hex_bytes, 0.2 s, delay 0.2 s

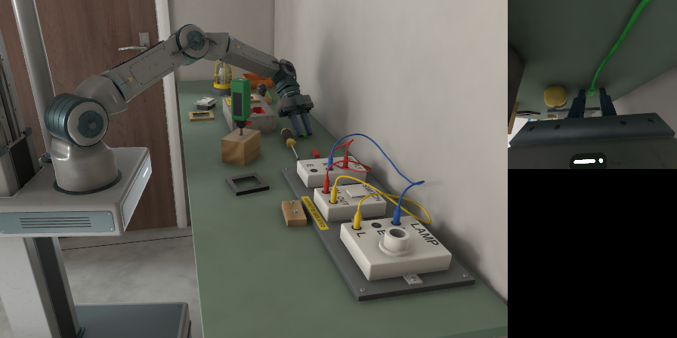R 159 465 1257, 30 72 -63, 91 0 42, 24. Base. Camera 482, 0 43 90, 100 1 0

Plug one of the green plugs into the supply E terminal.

8007FF8007F58007F7FEC800800800
